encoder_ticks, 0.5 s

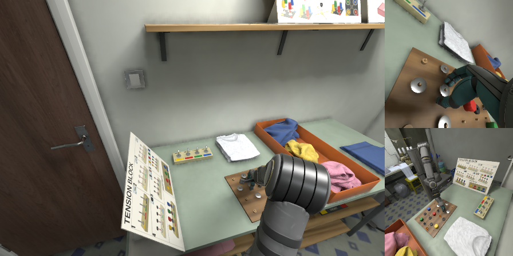R joints 46 24 5 119 77 6 -88, 426 -269 824, 0 0 -100, 88 -47 0, 36, tips 13 15 105, 21 63 105, 5 63 106. Torso joints 490. Base. Camera 25 134 1482, 80 -22 -56, -27 -96 0
2566,2318,2107,3399,2920,2116,1044,36,13,15,105,21,63,105,5,63,106,490,0,0,2048

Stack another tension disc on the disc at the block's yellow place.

2566,2318,2107,3399,2920,2116,1044,21,12,22,105,20,55,106,5,56,106,490,0,0,2048
